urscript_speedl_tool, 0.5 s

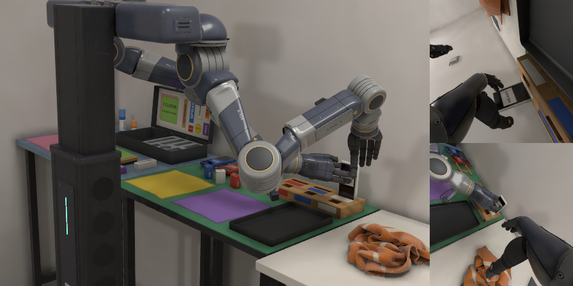R 365 424 1421, 0 100 0, 30 0 95, 96, tips 15 -12 123, 21 106 124, 4 106 125, -13 107 122, -28 104 102. L 369 521 1661, 67 29 69, -73 7 68, 71, tips 15 -4 124, 24 -90 125, 6 -90 125, -10 -40 64, -22 -39 59. Base. Camera 628, 1 25 97, 100 -2 0

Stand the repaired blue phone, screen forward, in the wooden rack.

speedl(in_tool([0.000, 0.000, 0.000, 0.00, 0.00, 0.00]), a=5) # right
rq_move(0) # right
set_thumb([0.000, 0.000, 0.000]) # right
set_index([0.000, 0.000, 0.000]) # right
set_middle([0.000, 0.000, 0.000]) # right
set_ring([0.000, 0.000, 0.000]) # right
set_little([0.000, 0.000, 0.000]) # right
speedl(in_tool([0.004, 0.117, -0.047, -0.37, 0.22, -0.56]), a=5) # left
rq_move(66) # left
set_thumb([0.000, 0.000, 0.000]) # left
set_index([0.000, 0.000, 0.000]) # left
set_middle([0.000, 0.000, 0.000]) # left
set_ring([0.000, 0.000, 0.003]) # left
set_little([0.000, 0.000, 0.000]) # left
set_base([0.000, 0.000, 0.000])
